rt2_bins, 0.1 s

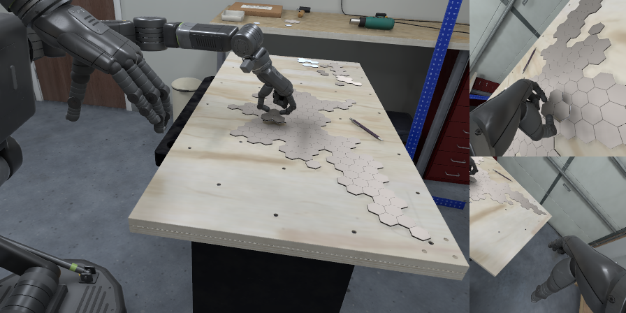R 427 -266 1106, 0 0 -100, 100 0 0, 96, tips 15 -12 123, 21 106 124, 4 106 125, -13 107 122, -28 104 102. L 710 245 888, -4 12 -99, -98 19 6, 17, tips 15 -24 107, 17 -68 108, 6 -45 63, -10 -43 56, -22 -42 51. Camera 570 -692 1308, 3 85 -52, 100 0 5

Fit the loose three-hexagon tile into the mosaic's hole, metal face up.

0 128 128 128 128 128 128 0 128 128 128 128 128 128 128 128 128 128 128 128 128 128 128 129 133 126 129 128 130 250 128 128 128 128 128 128 128 128 128 128 128 128 128 128 128
